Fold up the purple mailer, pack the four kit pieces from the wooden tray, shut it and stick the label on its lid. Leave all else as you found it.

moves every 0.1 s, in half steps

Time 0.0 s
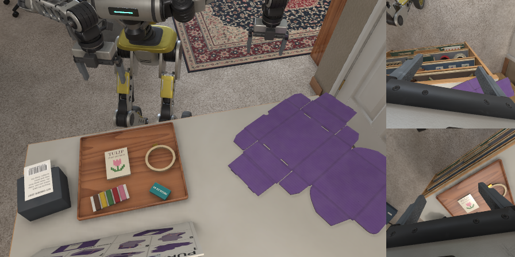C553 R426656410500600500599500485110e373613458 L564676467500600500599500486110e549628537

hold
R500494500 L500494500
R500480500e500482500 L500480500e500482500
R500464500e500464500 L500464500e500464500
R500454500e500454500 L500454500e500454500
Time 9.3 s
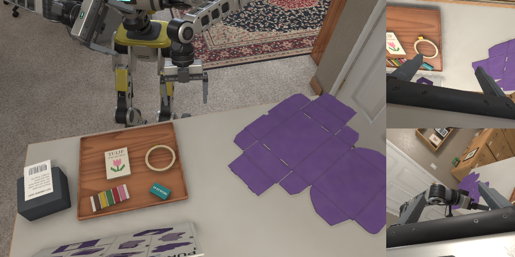C553 R453611406593512464463545419110e342604465 L489665393503594465600499504110e539609463

R480596553417450573500
R463604541422450572500e487510502
R448608527427448573500e487514500
R435608514434450572500e490510500
R422600504440452570500e491506502
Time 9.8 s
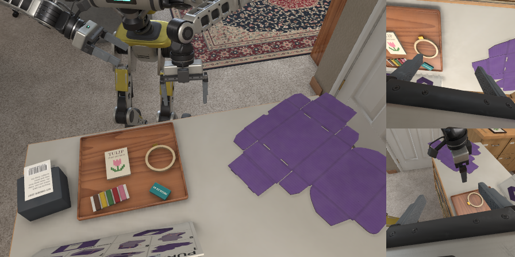C553 R442639415582555484506464407110e338607466 L489665393503594465600499504110e539609463

R412592497448452570500e491504504
R404582490454454568500e492506503
R402570484460458566500e492506503
R401558479467462563500e494504502
R403546478473466561500e494502502
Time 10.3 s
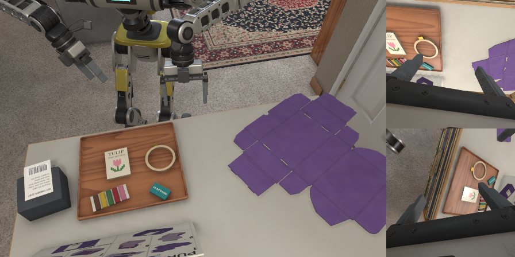C553 R417659412544588480566454441110e335609467 L489665393503594465600499504110e539609463

R405534477477470555500e494502502
R411524479482474552500e495500504
R420516481485478547500e496506501
R429510483489482541500e496504501
R439506486492486536500e498500501
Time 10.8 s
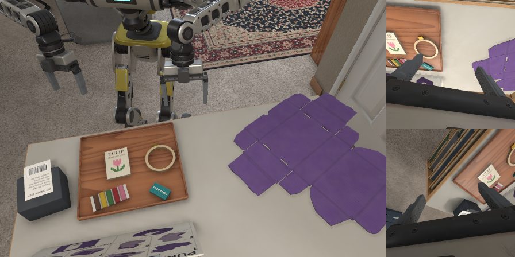C553 R394666407507595471592483466110e333610467 L489665393503594465600498504110e539609463

R449500489493488530500e498500501
R460498490495490524500e498502501
R470498493496494518500e498500501
R481498495498496511500
R492500499499498506500
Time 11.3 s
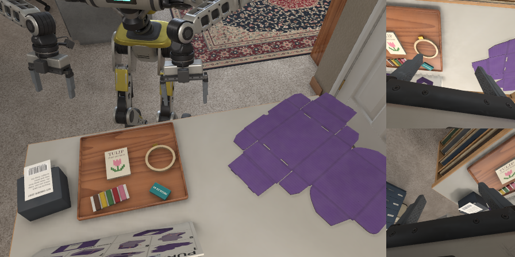C553 R384666405490594467597501474110e333610468 L489665393503594465600499504110e539609463

R497500500
hold
hold
hold
B500500502
B500500507
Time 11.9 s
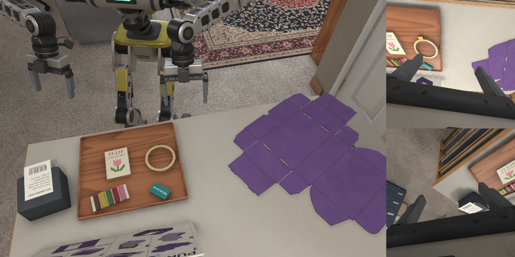C553 R384666404490594467597502475110e333610468 L490665393503594465600498505110e539609463

B500500514
B500500522
R502500499 L503500500 B500500530
B500500537
B500500543
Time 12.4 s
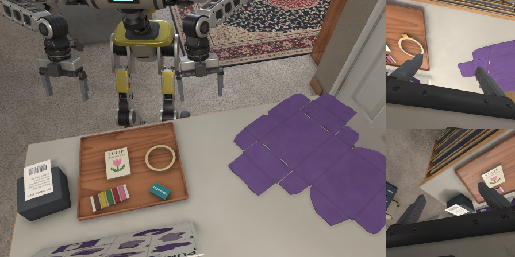C553 R397666400493594466599502485110e339610459 L504665400507594466599499515110e544609473

L501500502 B500500550
B500500556
R503500500 B500500562
B500500567
B500500571
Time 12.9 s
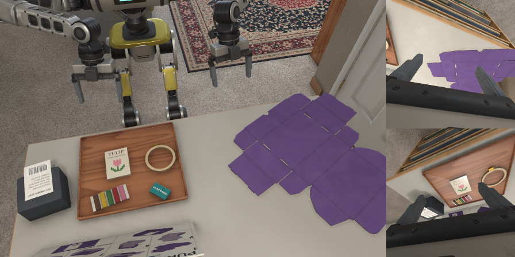C553 R427666395501594465600502507110e356610440 L531665419514594468593499537110e553609498

L500500500500498500500 B500500575
B500500578
L501500502 B500500581
B500500583
B500500584
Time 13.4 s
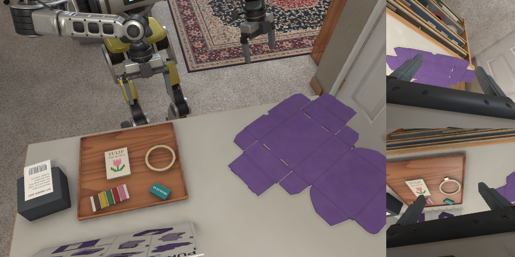C553 R466666399511594467593502537110e384610422 L558665453523594474577499564110e556609535

B500500585
B500500585
B500500584
B500500582
R500500500 B500500580
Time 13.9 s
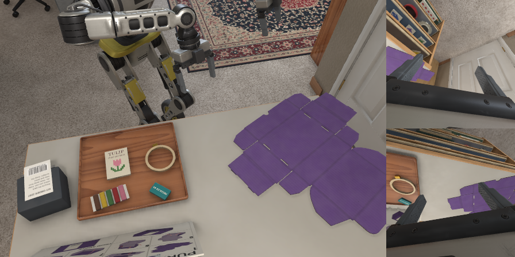C553 R503666416521594472577502563110e419610412 L574665496530594482554499584110e547609573

B500500577
B500500573
B500500569
B500500565
B500500559
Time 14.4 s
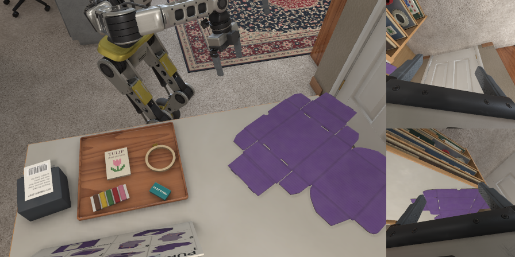C553 R530666438527594478558502581110e450610413 L577665534534594491530499595110e531609602

L500500497 B500500553
R499500498 B500500547
B500500541
B500500533
B500500526
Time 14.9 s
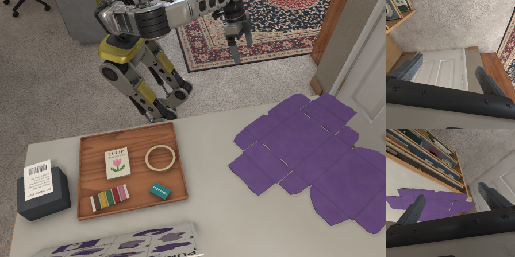C553 R542666454530594483545502589110e469610417 L575665556535594496515499599110e517609617

B500500519
R499500498 L499500498 B500500511
L500500497 B501500502
B505500491
B513500479
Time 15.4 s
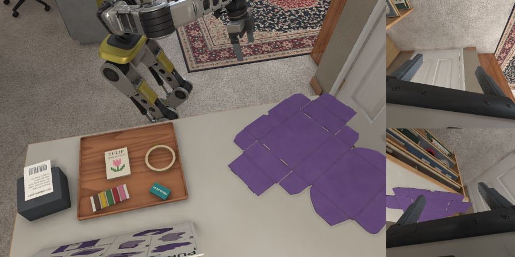C553 R544665455531594483544502590110e472610418 L575665556535594496514499599110e515609619

R500502497 L502502499501502502500 B522499465
L502502496 B530499453
B536498442
R500500497 B540498434
L502500499 B544497428
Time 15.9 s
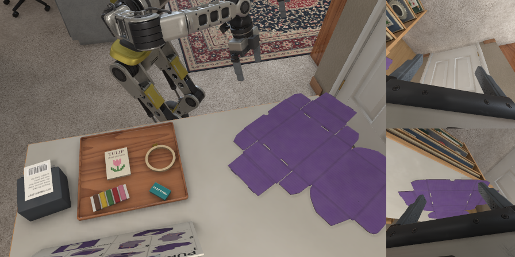C553 R543666426527594477561502579110e467610406 L595666519533594490534498594110e546609595

R499500498 B546497425
B547497424
R499500498500502500500 L499500498 B545497426
L499500498499500498500 B542497430
B538497437
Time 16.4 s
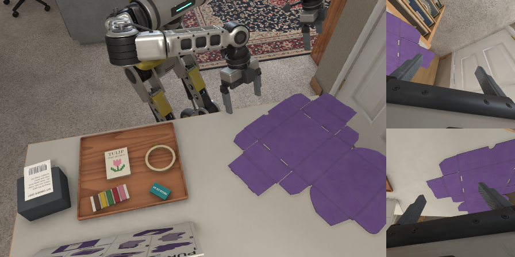C553 R534666389519594471581502559110e454610390 L609666464529594481559498581110e582609551

R500500503 L500498503 B533498446
B526499457
B519500470
R501498502 B510500483
R504498502500498500500 L501500504
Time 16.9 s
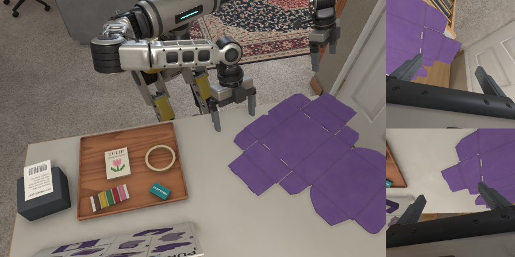C553 R526666373516594469587502549110e446610383 L610666439527594478568498573110e596609524

hold
hold
hold
R499502498
hold
hold
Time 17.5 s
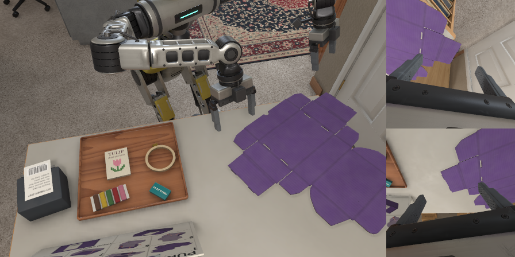C553 R526666374516594469587502550110e446610384 L610666441527594477568498573110e596609525

R500500500
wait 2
R503536500500500500460 L504536499500500500460e510526497
R506572501500500500460 L508572497500500500460e516542495
R507588500500500500460 L510590497500500500460e518550494
R506582501500500500460 L508582497500502500460e515546496
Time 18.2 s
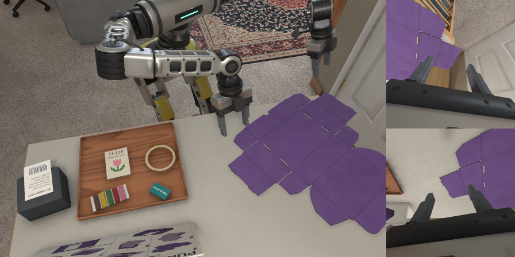C553 R528678374516594469587502550065e448615382 L611678440527594478568498573061e599616524

R503576500500502500460 L503576500500502500460e510532493
R501566502500502500466 L502566499500500500469
R500540500 L500540500
hold
R500500500
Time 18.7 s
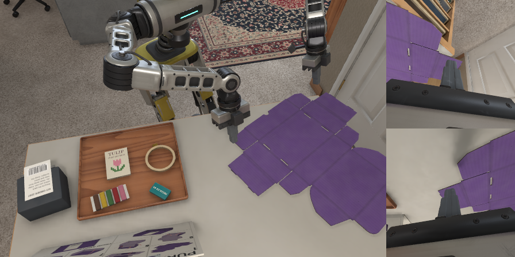C553 R528691374516594469587502549000e450621381 L612691440527594478568498573000e600622522

hold
R502502499 L499504498
R506520498 L498522491
R512540496 L501540484
R515550493 L501548482
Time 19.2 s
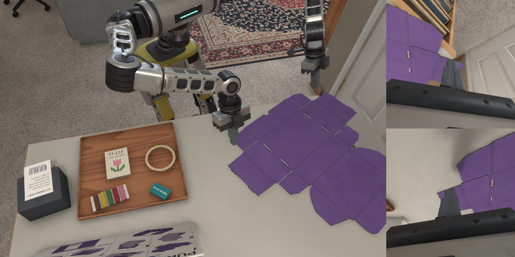C553 R529696374515594469587502549000e452623380 L612696438526594478568498573000e601623519

R515546496 L499546486e505528481
R509540498 L497540490e505530486
R507534502 L498534494e503520490
R505520504 L495518494e501508492
R506504505 L492506493e500500497
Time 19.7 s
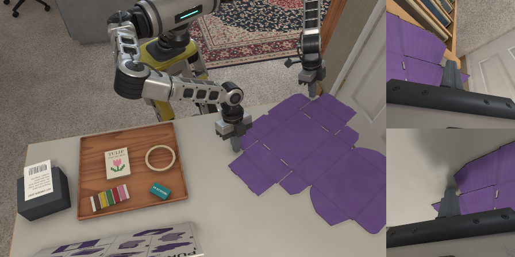C553 R532705373515594469587502549000e456628380 L611705436527594478568498573000e601628515

R513502510 L487504490e500498493
R518502514 L482502486e499500486
R516502511 L483502488498502501500e499498488
R508500504 L491502492
R505496504 L494496495
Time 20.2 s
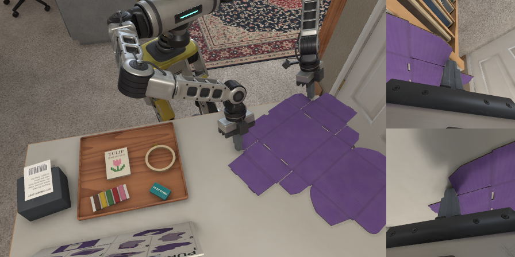C553 R534705375515594469587502548000e459628381 L609705434527594478568497573000e601628513

R505488504 L494490495
R508474507 L492476493
R512464509 L488466491
R515462513 L483460488
R518462514 L481462485
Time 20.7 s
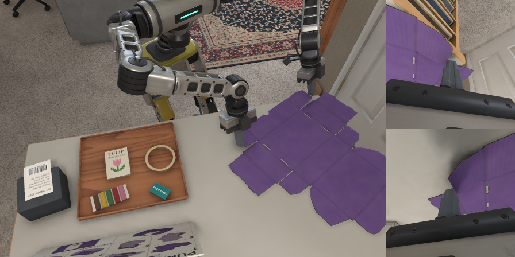C553 R535699376514594468588503548000e459625382 L608699433528594478568497573000e601625514

R521468517 L478468484
R515480513 L483480488
R492498493504498495500 L508500507496502505500
R469520476507496492500 L531520524494504509500
R469544476507496492500 L531544524494504509500
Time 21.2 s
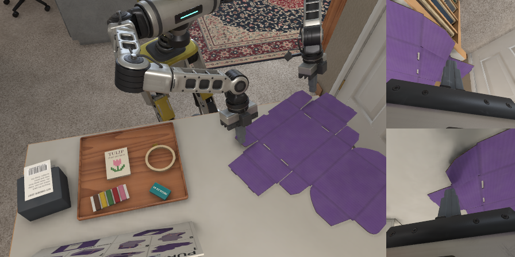C553 R534696375518594471587499549000e455624381 L609696434524594476569501572000e601626517

R487558490505496494500 L512558509495504506500
R505542504 L495544496
R516510511500500497500 L486510488498500501500
R518478514e514486505 L482478486
R515462513e513472508 L482460486
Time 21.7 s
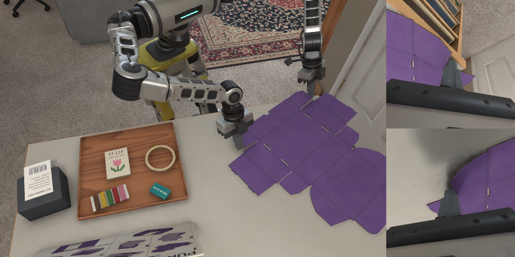C553 R534702375521594473586495551000e455628380 L609702434521594473570504571000e602628517

R522456519e517474509 L477454483e497476490
R528460524 L471460479e495474484
R533466527 L466468475
R537474529 L463476471
R541484531 L459484469
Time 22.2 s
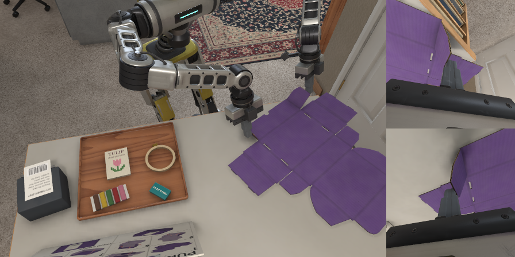C553 R541692381521594473586495551000e461623383 L601692428521594473570505571000e600623512

R543490533 L457490467498500501500
R545502536504498495500 L455502464495502506500
R548516536508496491500 L455516464493504510500
R544530532510494487500 L457530467491506512500
R536540528510494487500 L463540471491506512500
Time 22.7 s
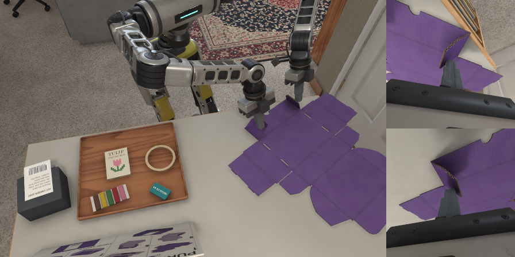C553 R553694390527594478584488553000e470626386 L590694419515594468572512569000e599624504

R527550522509494488500 L472550476491506512500
R522552516507494490500 L481552485490506510500
R512540509505498494500 L490540493
R504522502 L496522498
R501518502
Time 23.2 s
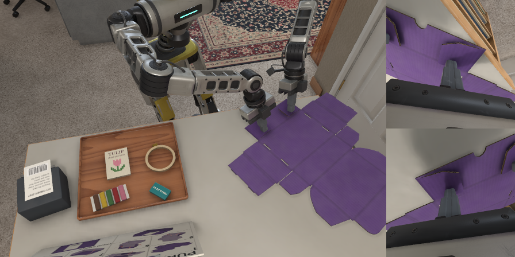C553 R558703394535592483581479554000e471633386 L585702415508592462573521565000e600630502

L497520500502500503500
hold
hold
R485518504 L483520501
R469518506 L467520503e497494490
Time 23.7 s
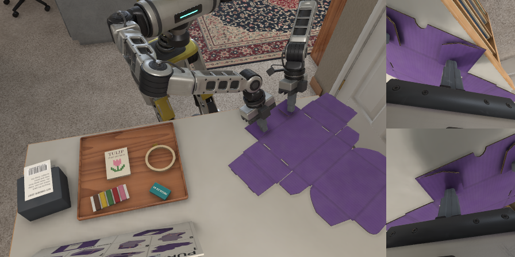C553 R557703394536592483581478554000e471633385 L585702415508592462573521566000e600630502

R452518509 L449520506502504503500
R443518511502502503500 L442520506
R438518512 L436520508
R436518511502502503500 L433520508
R437518510e459492489 L434520510502504503500
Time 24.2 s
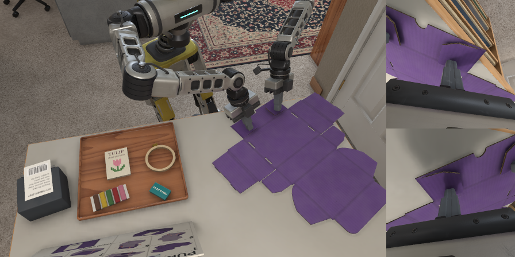C553 R544703396536592483582478553000e459631381 L572702417508592461573521565000e599628498

R440518510504502505500 L439520509
R447518510 L443520508
R455510507501502504500 L453512508505502504500
R471474505496502505500 L471476505504502499500
R486432495495504506500 L491432502504500495500
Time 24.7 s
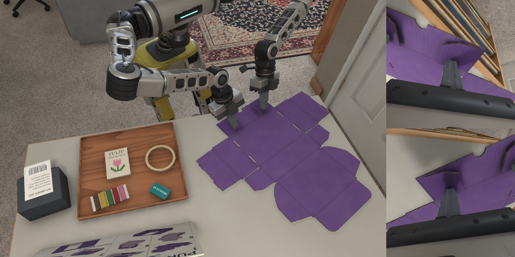C553 R532701397534592482583480552000e451627379 L560701418508592462575520563000e597626493

R496404475491504504500 L522406496501496492500
R495414451491504504500 L548414491500496490500
R493446422491504504500 L577446482502496489500
R493476402491504504500 L596476475502496489500e501490514
R494496394489504506500 L604496471502496489500e502502506
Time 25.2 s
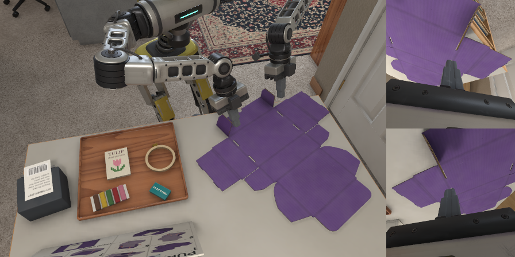C553 R530683382530592473585487550000e445619380 L575684415517591464574512566000e597618498

R498506391489506506500 L604504468500496490500e502506499
R500514392490504503500 L603512467500496490500e502516489
R503518395490504503500 L599518465500496490500e499518483
R504520396490504503500 L596522465502496489500
R506522402490504503500 L593522464502496489500
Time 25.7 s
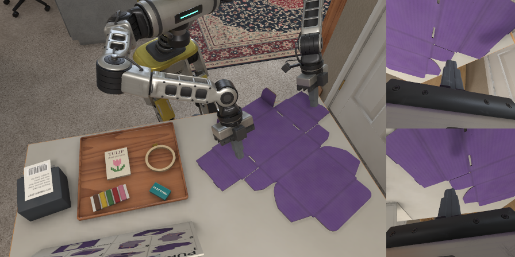C553 R531687353525590464588495548000e446623380 L602687406527590465572505569000e597622495

R505522408490504503500 L585522466500496490500
R505518421492502503500 L574518472498496491500
R501510452494502502500 L545510483500498493500
R502502483
L500500497
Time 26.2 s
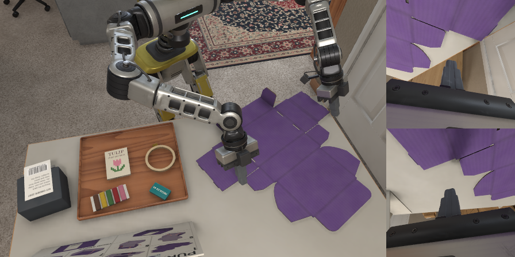C553 R531690337522588458589500546000e451627380 L617690400533588467571500571000e595626489

hold
hold
R508524501 L501524494
R517546499 L502546489
R519554498 L502554486
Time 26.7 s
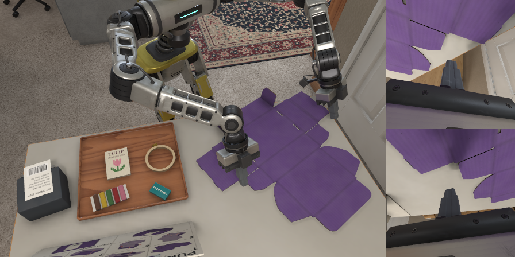C553 R533695337522588458589500546000e454630380 L618695399533588466571500571000e595629487

R516548498 L500548487
R510542500 L500542493
R508536501 L496536495
R507522502 L495520496
R508506507 L494506495
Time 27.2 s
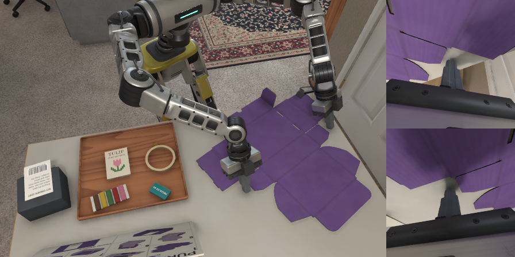C553 R536704337522588457589500546000e458635380 L617704397534588466571500571000e594634484

R514506512 L487506490
R519504515e516494505 L480504487
R518504514 L483504488
R512502509 L492502493
R506498505502498499500 L494498495
